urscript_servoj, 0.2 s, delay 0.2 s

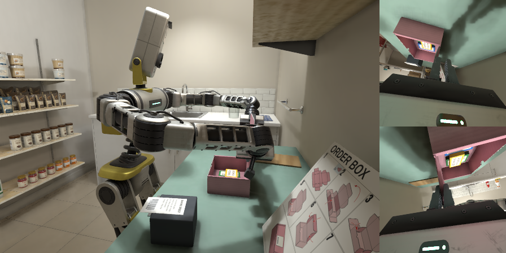R joints 83 38 -90 71 -39 67 -80, 520 -83 135, -13 81 -57, -99 -14 2, 7. L joints 85 52 -87 84 -55 67 -61, 511 166 146, 3 -69 -73, 100 8 -4, 13. Torso joints 443. Base. Camera 539 -848 405, -30 93 -20, 95 31 0
servoj([1.4509, 0.6638, -1.5788, 1.2319, -0.6728, 1.1663, -1.3906]) # right
rq_move(240) # right
servoj([1.4895, 0.9049, -1.5124, 1.4594, -0.9515, 1.1632, -1.0680]) # left
rq_move(226) # left
set_torso([0.443])
set_base([0.000, 0.000, 0.0000])

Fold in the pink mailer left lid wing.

servoj([1.4510, 0.6636, -1.5788, 1.2314, -0.6728, 1.1648, -1.3877]) # right
rq_move(255) # right
servoj([1.4218, 0.9833, -1.4824, 1.6153, -0.9108, 1.0515, -1.0579]) # left
rq_move(153) # left
set_base([0.000, 0.000, 0.0001])
